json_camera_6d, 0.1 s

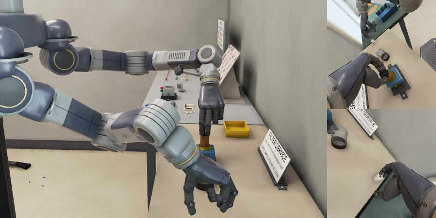R 94 209 741, 0 96 28, 96 -8 26, 52, tips 15 13 124, 24 80 125, 6 80 125, -10 40 66, -21 39 60. L 129 62 1082, 0 96 28, 8 -28 96, 21, tips 15 -29 125, 24 -64 126, 6 -65 125, -10 -40 66, -22 -39 59. Base. Camera 491, -1 -96 -28
{"right": {"position": [0.094, 0.209, 0.741], "rotation": [-0.276, -0.272, 0.922, 0.961, -0.082, 0.264], "gripper": 0.052, "thumb": [0.015, 0.013, 0.124], "index": [0.024, 0.080, 0.125], "middle": [0.006, 0.080, 0.125], "ring": [-0.010, 0.040, 0.066], "little": [-0.021, 0.039, 0.060]}, "left": {"position": [0.129, 0.062, 1.082], "rotation": [-0.997, -0.018, 0.077, 0.079, -0.281, 0.957], "gripper": 0.021, "thumb": [0.015, -0.029, 0.125], "index": [0.024, -0.064, 0.126], "middle": [0.006, -0.065, 0.125], "ring": [-0.010, -0.040, 0.066], "little": [-0.022, -0.039, 0.059]}, "base": [0.000, 0.000, 0.000]}

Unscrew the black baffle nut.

{"right": {"position": [0.094, 0.209, 0.741], "rotation": [-0.276, -0.272, 0.922, 0.961, -0.083, 0.263], "gripper": 0.052, "thumb": [0.015, 0.013, 0.124], "index": [0.024, 0.081, 0.125], "middle": [0.006, 0.080, 0.125], "ring": [-0.010, 0.040, 0.066], "little": [-0.021, 0.039, 0.060]}, "left": {"position": [0.130, 0.062, 1.082], "rotation": [-0.991, -0.035, 0.130, 0.135, -0.280, 0.951], "gripper": 0.003, "thumb": [0.017, -0.046, 0.119], "index": [0.022, -0.056, 0.123], "middle": [0.006, -0.058, 0.122], "ring": [-0.010, -0.040, 0.064], "little": [-0.021, -0.039, 0.058]}, "base": [0.000, 0.000, 0.000]}
